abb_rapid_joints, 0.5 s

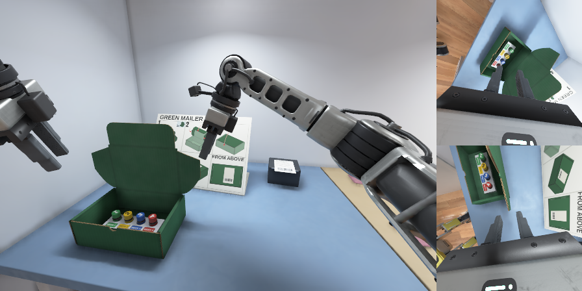R joints 103 28 -71 66 -81 97 -21, 559 -135 216, 17 32 -93, 89 -46 0, 31. L joints 134 38 -109 88 -65 79 -45, 508 161 257, 36 -17 -92, 93 -1 37, 30. Torso joints 300. Base. Head -18 18. Camera 129 -29 377, 90 -29 -31, -31 -95 0
T_ROB_R: MoveAbsJ [102.8,28.4,-71.3,65.5,-81.4,97.4,-21.1], vmax, fine, tool0;
T_ROB_R: g_MoveTo 30.5;
T_ROB_L: MoveAbsJ [134.3,38.2,-108.9,87.8,-65.0,79.4,-45.4], vmax, fine, tool0;
T_ROB_L: g_MoveTo 30.0;
Set_torso [299.8];
Set_base [0.0,0.0,0.0];
Set_head [-18.1,18.1];

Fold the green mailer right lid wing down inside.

T_ROB_R: MoveAbsJ [102.9,28.3,-71.3,65.4,-81.4,97.5,-21.0], vmax, fine, tool0;
T_ROB_L: MoveAbsJ [118.5,27.4,-104.8,53.0,-65.9,79.2,-87.4], vmax, fine, tool0;
